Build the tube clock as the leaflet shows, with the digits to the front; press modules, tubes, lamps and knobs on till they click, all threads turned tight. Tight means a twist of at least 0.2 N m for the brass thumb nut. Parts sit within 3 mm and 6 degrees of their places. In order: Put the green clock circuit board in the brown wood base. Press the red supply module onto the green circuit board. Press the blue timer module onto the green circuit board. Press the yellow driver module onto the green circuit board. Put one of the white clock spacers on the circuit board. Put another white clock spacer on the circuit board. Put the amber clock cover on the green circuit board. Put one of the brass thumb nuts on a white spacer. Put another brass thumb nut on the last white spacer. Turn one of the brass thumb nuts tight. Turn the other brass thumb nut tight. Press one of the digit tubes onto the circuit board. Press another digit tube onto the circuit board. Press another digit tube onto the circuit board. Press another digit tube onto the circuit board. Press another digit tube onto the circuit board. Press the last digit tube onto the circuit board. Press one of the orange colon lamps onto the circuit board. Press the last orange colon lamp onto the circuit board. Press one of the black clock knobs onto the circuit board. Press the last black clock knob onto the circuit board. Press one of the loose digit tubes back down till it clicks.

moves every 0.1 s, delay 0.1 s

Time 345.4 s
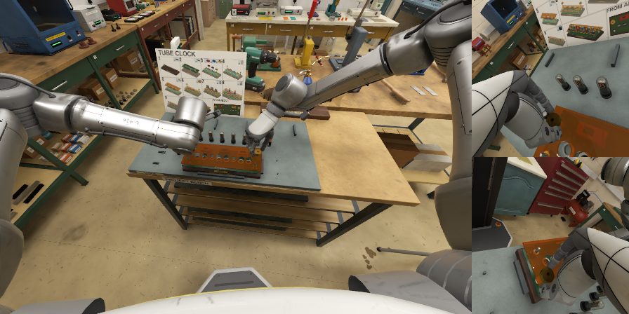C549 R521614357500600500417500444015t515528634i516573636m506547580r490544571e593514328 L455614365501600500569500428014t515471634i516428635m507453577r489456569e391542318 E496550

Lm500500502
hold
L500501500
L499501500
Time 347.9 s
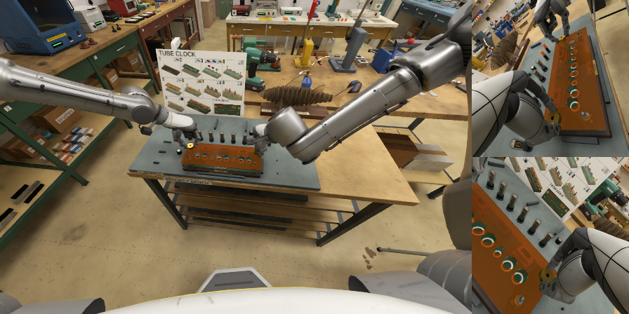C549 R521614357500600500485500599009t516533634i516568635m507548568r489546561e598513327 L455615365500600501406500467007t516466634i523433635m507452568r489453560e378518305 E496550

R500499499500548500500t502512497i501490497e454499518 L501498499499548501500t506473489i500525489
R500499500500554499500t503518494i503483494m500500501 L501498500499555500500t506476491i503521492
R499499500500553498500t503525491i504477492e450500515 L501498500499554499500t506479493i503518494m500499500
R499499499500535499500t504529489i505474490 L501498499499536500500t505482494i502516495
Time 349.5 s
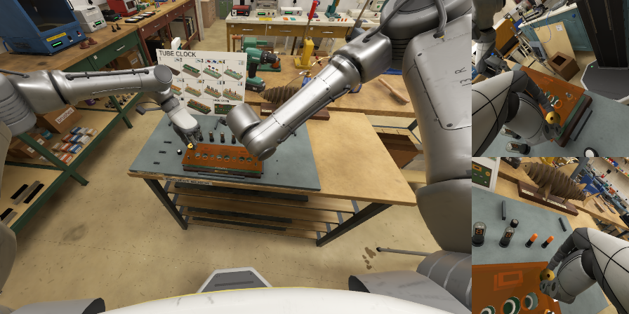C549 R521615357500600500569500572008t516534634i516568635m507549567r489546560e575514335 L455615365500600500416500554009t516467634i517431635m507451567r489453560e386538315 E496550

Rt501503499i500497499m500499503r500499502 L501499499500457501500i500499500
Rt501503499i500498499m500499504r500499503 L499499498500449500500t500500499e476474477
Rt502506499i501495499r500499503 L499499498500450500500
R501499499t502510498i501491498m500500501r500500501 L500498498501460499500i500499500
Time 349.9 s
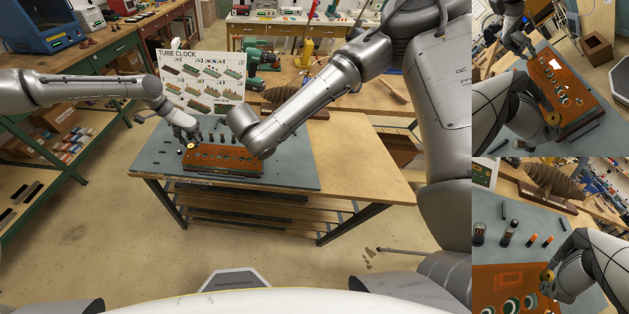C549 R521615357500600500569500572010t516532634i516570635m507547570r489546562e575514334 L455615365499600500400499504013t515469634i517429635m507451567r489453560e378531308 E496550

Rt502513496i502486496m500501499r500500499 L501499498501471499500e505467495
Rm500501498r500501498 L501499498501476500500t500500501e510470499
Rt502512497i502488497m500501498 L501499498500478500500i500501500e501490497
Rt502511497i502490497r500501499 L503500496500475500500e480527490
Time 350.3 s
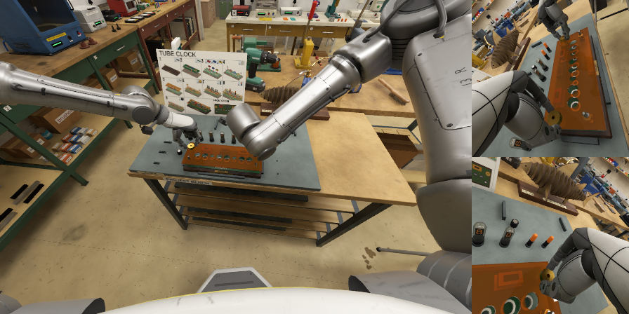C549 R521615357500600500569500572008t516534634i516569635m507548570r489546562e575514335 L455615366499600500409499458013t516468633i517428635m507451567r489453560e379517304 E496550

Rm500500499 L501501496500467500500e471552487
Rt502510498i501491498r500500499 L499500499501460500500t500499499i500501500
L499499500502455500500
L501499500502451500500
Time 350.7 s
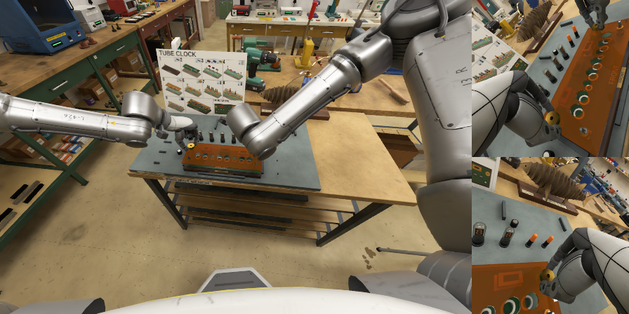C549 R521614357500600500569500572009t516533634i517569635m507548568r489547561e576514335 L456615365499600498436498423013t515468634i517428635m507451567r489453560e371531300 E496550

Rt502507498i501492498 L501499500501448500500e517524519
Rt501505499i500494499 L501499500501449501500i501502499
Rt501504499i500496499m500500502r500499502 L501498499501466501500
Rt501503499m500499503r500499503 L501499499501486501500t500499500i500501500
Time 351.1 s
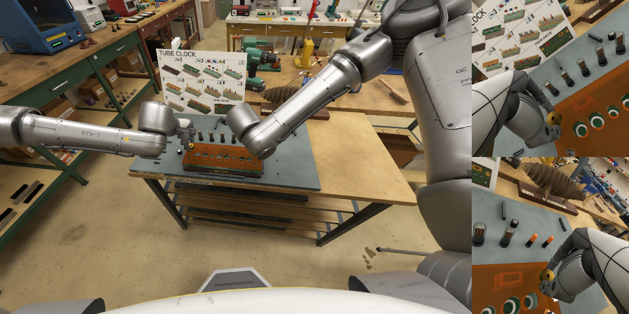C549 R521614357500600500569500572009t516533634i516569636m507548568r489546560e576513335 L455614365501600499501499400013t515469633i517429635m507451567r489453560e375541306 E496550

Rt501504499m500499504r500499503
Ri500497499r500499503 Lt500497500m500502512r500503511
Rm500500502 Lt500491498i500506498m500502509r500503508
Lt500491498i500507498m500500503r500501502
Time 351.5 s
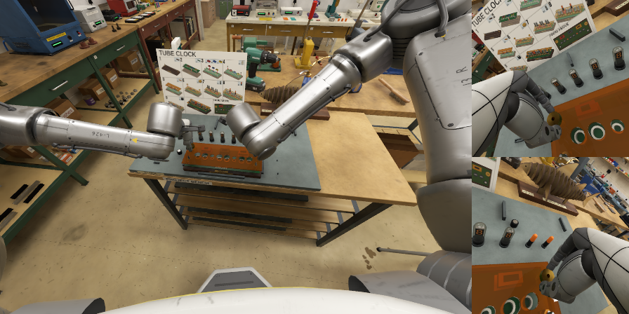C549 R521614357500600500569500572009t516533634i516570636m507547572r489545564e576513335 L455614365501600500513500401012t515469634i517430635m507452571r489455563e377543308 E496550

Rt501505499i501495499 L501498499t500493499i500505499m500500497
Rt501506499i501494499m500501500r500501499 L501498498t500496500i500502500m500500497r500500497
Rt501507498m500501499r500501498 Lt500497500i500501500m500500497r500499497
Ri501493498m500501498 Lt500498500i500501500m500499499r500499499
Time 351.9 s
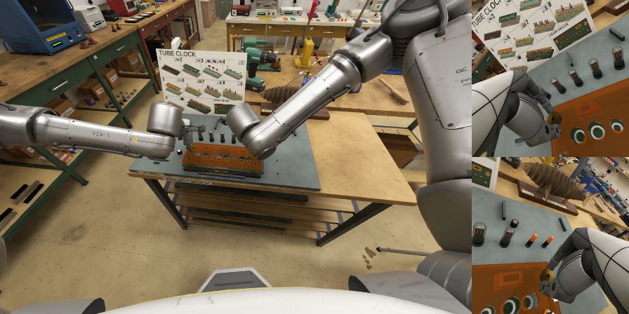C549 R521614357500600500569500572009t516533634i517569635m507547572r489545565e576513335 L455614365500600500513500401010t516467634i517431635m507453573r489456565e377542308 E496550

Rt501505499i501495499 L501499499t499499500i500501500m500500501r500500501
Rm499500500 Lt499500500m500500502
Rt501506499r500500501 L501499499500501500500t500495498i501505498m500500503r500501502
Rt501505499i500495499 L501499499500505500500t501488496i502513496m500500501
Rt501504499i500496499m500499501 L501499499500516500500t501480493i503520493m500500498r500499498
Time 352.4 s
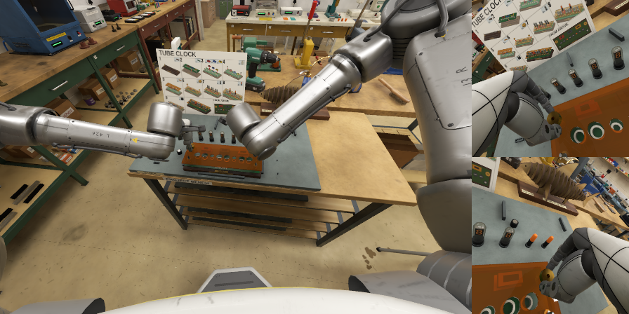C549 R521614357500600500569500572009t516533634i517569636m507548571r489545563e575513335 L455614365500600500513500401010t516467634i517430635m507453574r489456565e377542308 E496550

Rr500499501 L501499499499533500500t502472489i504528489m500500497r500499497e483489484
Rm500500502 L500499499500546500500t503471488i505529488m500500497
L500499499500552500500t503470487i506529487m500500497r500499497
L500499499500549500500t502470487e496471492
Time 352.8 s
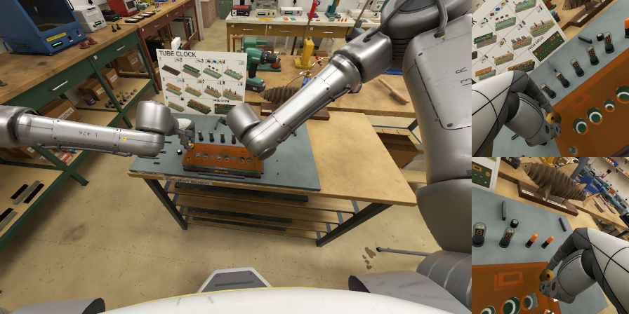C549 R521615357500600500569500572009t516533634i517569636m507547572r489545564e576514335 L456615365499600499472499404007t516466633i516432634m507453571r489455563e372539302 E496550

L501498499500540499500t502471488i505529488m500499498
L501498499500532499500t502472489i505528489m500499498
L501499499499529499500t501475491i504524491
L501499499500527500500t501476491i500523491r499499499e523471514
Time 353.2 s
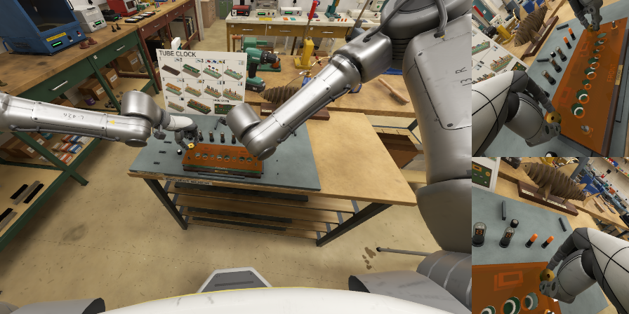C549 R521615357500600500569500572009t516533634i517570636m507548573r489544565e576514335 L455615365499600500423500436008t516466633i520432635m507452568r489454561e372527301 E496550

L502498499500526501500t501477491i500522491e510500510
L501499499500525501500t501479493i503520493e498527506
Rt501505499 L501499499499526500500t501483495i503516495e495541506
L501499499499534500500t500484495i502514495
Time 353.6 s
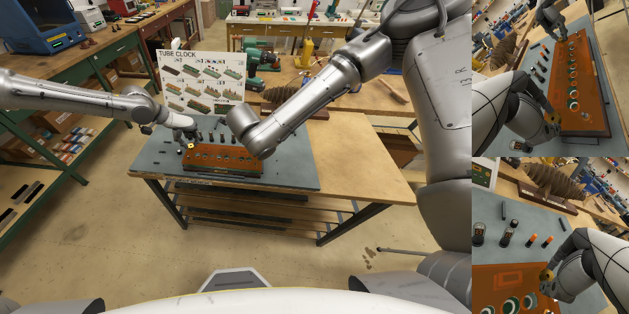C549 R520615357500600500569500572009t516533634i517569636m507548573r489544565e575514335 L455615365500600500405500468008t516466634i517432635m507452568r488453560e376524304 E496550

L501499498499544500500t500485496i502514496
Rt500504499 L501498498499551500500t500485495i502515495
L501499499499552500500t500480493i503519493e536525531
L502499498499538501500t500481494i503519494
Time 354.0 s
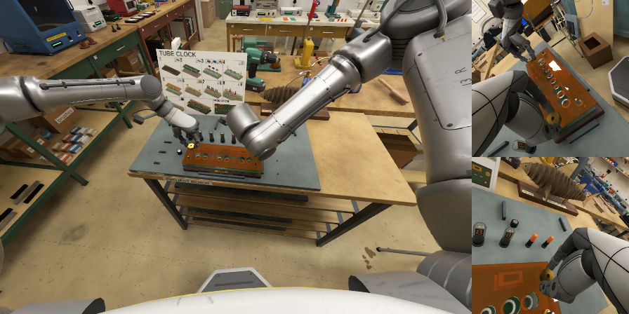C549 R521615357500600500569500572009t516533634i517570636m507548573r489544565e576514335 L455615365500600500403500525009t516466634i517431635m507452568r488453560e380539310 E496550

L502498498500518501500t500480493i503520493
Rt501506499i501494499 L501498498t501477492i504521492
Rt500505499i500495499 Lt500478492i503519493
Rt500504499i500496499 Lt500481494i503517494
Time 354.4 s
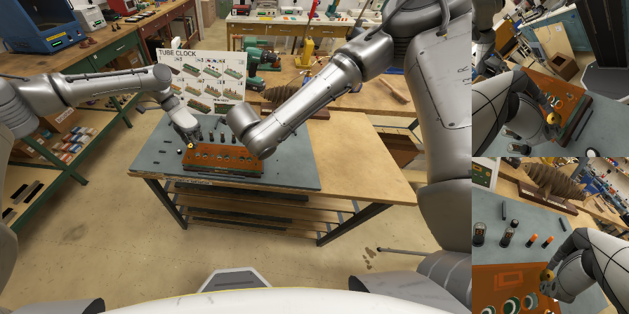C549 R521614357500600500569500572009t516533634i517570636m507548573r489544565e576513334 L456614365501600501417500556009t516467634i517432635m507452567r488453560e386541315 E496550

R501499499500497500500t500502499i500498499 L501498499499498501500t500491498i501508498
R501499499500493500500t500499500i501500500 L501498499499493501500t500501500i500499500
R501499500500478500500i500501500 L500499499500478501500
R501499500500459501500t500499500e534499491 L500499499500459501500i500499500e475487478
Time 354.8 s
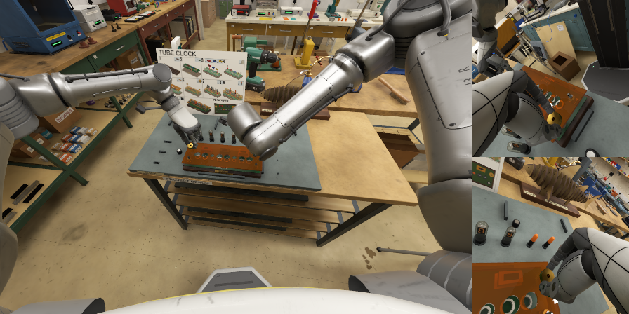C549 R521614357500600500566500575010t516532634i517570636m507548573r489544565e577513334 L456614365500600500415501552010t515468634i516432635m507452567r488453560e386541314 E496550

R502499499500450501500t500499500i500501500 L500499498500450501500t500500499
R502499498500451501500t500499500i500502500 L500498498501450501500t500501500i500499500
R502500499501455501500i500502500e544504483 L500499498501454500500e488467484
R502500499501461501500 L500499498501462499500e498463490
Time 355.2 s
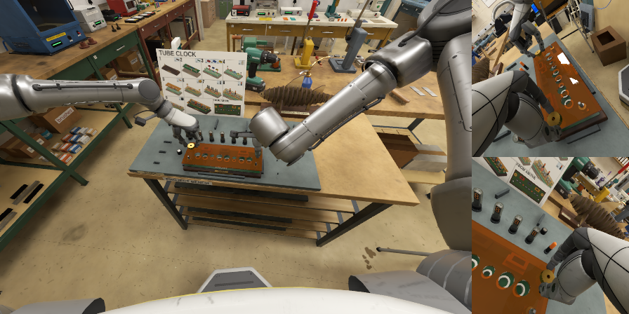C549 R520614357501600499511501599013t515530634i517572636m507548573r489544565e592513330 L456614365498600499400498492013t515470634i516429635m507452568r488453560e376533306 E496550

R502499499500468501500r500500501 L500499498501469499500t500501500m500501502r500501502
R501499499500471501500 L500500497501472499500m500501505r500502504
R500499500500470501500 L501500497500470500500m500501506r500502505
R500499500500463501500e517495488 L500501497500463500500i500499500m500500502r501501505
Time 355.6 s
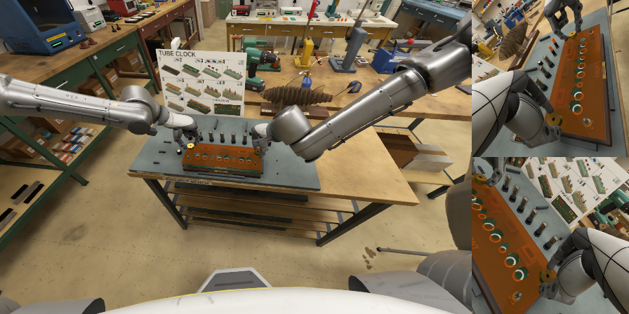C549 R520614357501600500462500593014t515529634i517573636m507548573r489544565e603514324 L455614365499600499415499447014t515471634i516429635m507453570r488454562e374523302 E496550

R500499500499455501500 L500500499501455500500m500500502r501501505
R501499499500448501500 L500499500502448500500m499500502e501535507
R501499500500444501500 L500499500502444500500
R501499500500443501500 L501499500502443501500m500500502r500500502e527519528
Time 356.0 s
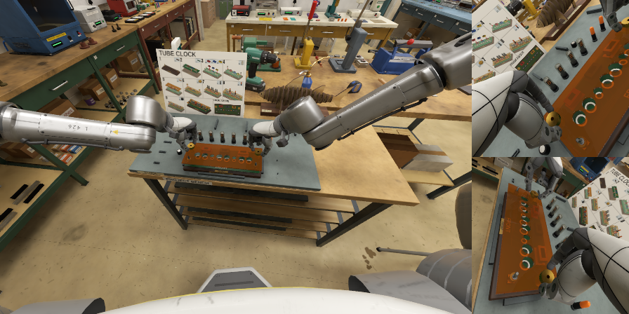C549 R520615357500600500416500554015t515529634i517573636m507548573r489545566e607510320 L456614365500600498461498408014t515471634i516428635m507453574r489456568e370537301 E496550

R500498501499443500500e463493517 L500500500501442501500m500500502
R499498500499442500500m500500502r500500501e471513521 L500499500500442501500m500500502
R501499499499444499500e479529522 L500499499500444502500t500501500m500500502r500501501
R503500499499461499500 L501499498500460503500m500500502
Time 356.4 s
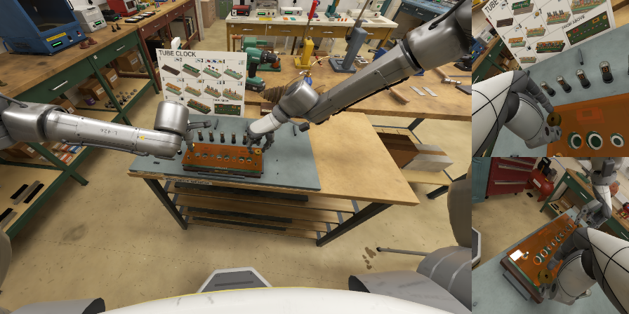C549 R520614357499600501403500476016t515528634i517573636m507548574r489544566e596507326 L456614365502600500540499408014t515471634i517427635m507453576r489456570e382543312 E496550

R502500499499483499500e493515508 Lm500500502
Rm500500502r500499501 Lm500500502
R499498497 Lm500500502
Rr500499502 Lm500499502
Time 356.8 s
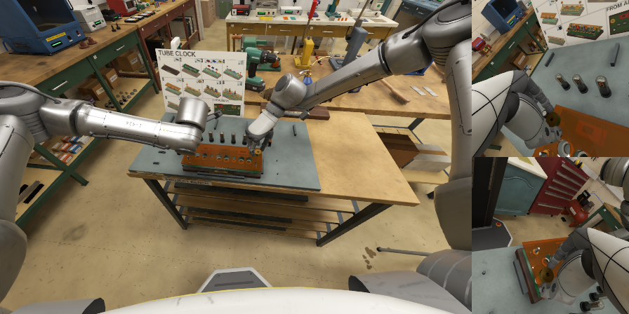C549 R520615357500600500417500444015t515529634i517573636m507548575r489544567e592514329 L456614365500600500569500428015t515472634i517427635m507454578r489457571e390546318 E496550

Rt500499500m500500502r500500503
Rm500500502r500500503
Rm500500502 L499499500500499500500
Rm500500502r500500501 L499499499
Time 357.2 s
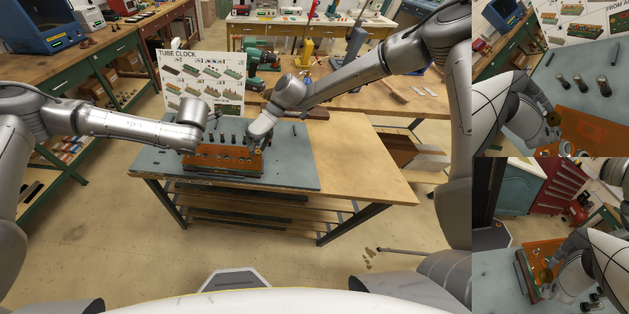C549 R521614357500600500417500444015t515529634i517573636m507547578r489543570e592514329 L455614365499600500569500428015t515472634i517427635m507453580r489457571e391546318 E496550

hold
Rr500500501
hold
Rt501503500i500497500 Lt500498500i499501500
Rt501505500i500494500 Lt501496500i500503500
Rt501505500e501507502 Li500504500
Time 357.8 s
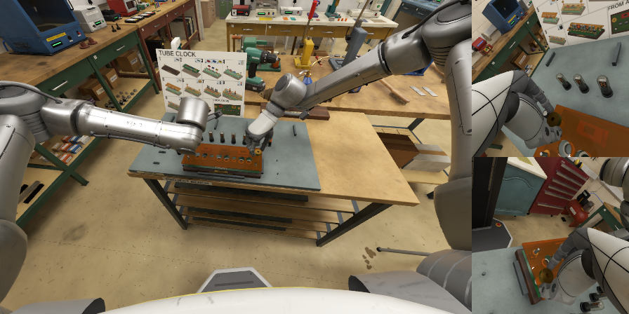C549 R521614357500600500417500444013t515530634i517572636m507547580r489543571e592514329 L455614365499600500570500428014t515470634i516428635m507453580r489457571e391546318 E496550

Rt500502499i500496499 Lt500499500i500504500
Rt501511497i502488496m500500498r500500498 Lt500498500i500502500
R500500499t502520493i503480492m500500496r500500497 Lt501489497i502510497m500500498r500499498
Rt502523492i503477491r500500497 Lt502480494i503519494m500500496r500500497
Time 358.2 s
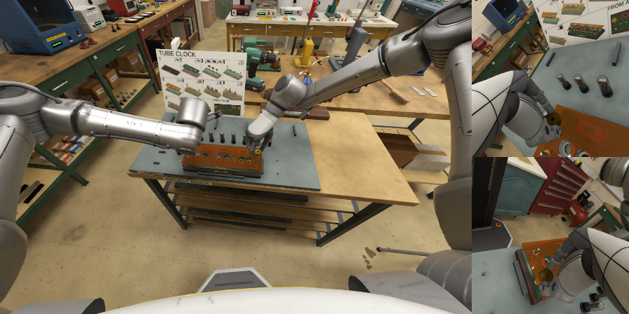C549 R520614357500600500417500444009t516533634i517569635m507547579r489543570e593515329 L455614365499600500570500428012t515469634i516430636m507453580r489457571e391546318 E496550

Rt502523492i503478492m500500497r500500497 Lt502476492i503522492r500500497
Rt502523492m500500497r500500497 Lt502477492m500500497r500500497
Rt502523492m500500497r500500497 Lt502477492i504522492m500500497r500500497
Rt502522492m500500497r500501497 L500499499500507500500t502477492m500500497r500500497
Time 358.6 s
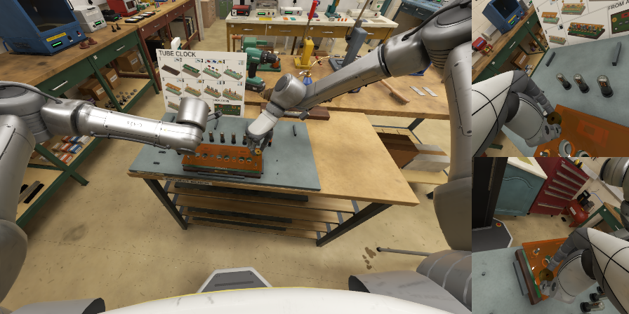C549 R521615357500600500417500444008t516533634i516568635m507548574r489544566e593515329 L455614365499600500570500428009t516467634i516431635m507453576r489456567e391546318 E496550

Rt502522492m500500497r500501497 L500499499500524499500t502477492m500500497r500499497
Rt502522493m500500497r500501497 L499499499500538499500t502477492m500500497r500499497
Rt501522493m500500497r500501497 L498499499500545500500t502477492m500500497r500499497e467492475
R500499499t501522492m500501497 L499499499500546500500t502477492m500500497
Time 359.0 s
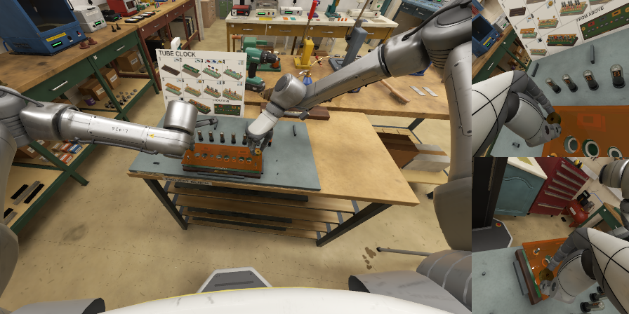C549 R520615357500600500417500444008t516534634i516568635m507548570r489545562e593515329 L455614365500600500540500408008t516467634i517432635m507452572r489456563e384545314 E496550

Rt502522492r500501499 L500499499500546499500t502478492m500500497r500499498e471489474
R500499499500507500500t502523492r500501499e506505499 L499499499500546499500t502478492m500499498
R500499499500524500500t501522492e522508492 L499499499500547499500t502478492m500499498r500498499
R501499499500539500500t501522492 L499499499500547499500t502478493
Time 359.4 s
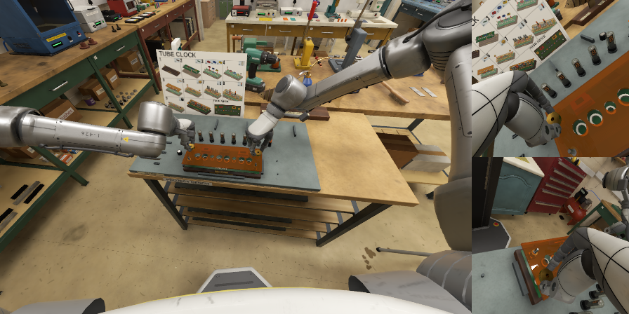C549 R521615357500600500413500450008t516533634i516568635m507549568r489546560e595515329 L456615365499600500476499403008t516467633i517432635m507452568r489454560e373540304 E496550

R501499499500545501500t501523492 L500500499500547499500t502478493
R501499499501543501500t501522492 L500499499500543499500t502478493e510461503
R500499499501536500500t501522492 L500499499499535498500t502478493
R500499499500530500500t501523492 L498499502500528499500t502478493e524460513
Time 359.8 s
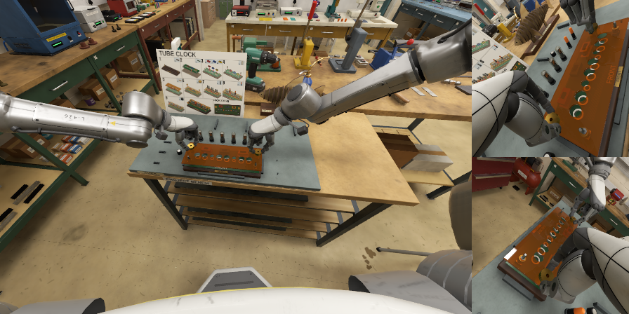C549 R521614357500600500400500508009t516533634i516568635m507549568r489546560e604513323 L456614365499600500424499435008t516466634i517432635m507451567r489453560e371529301 E496550

R500499499500527500500t501522492 L497499504501525500500t501479493e517481511
R500499500500530500500t501522492 L498499504501529501500t501478492e503516508
R499499499500535500500t501522492 L499499501499534500500t502478492
R499499499501539500500t501522492e485487503 L499498499499529499500t502478492
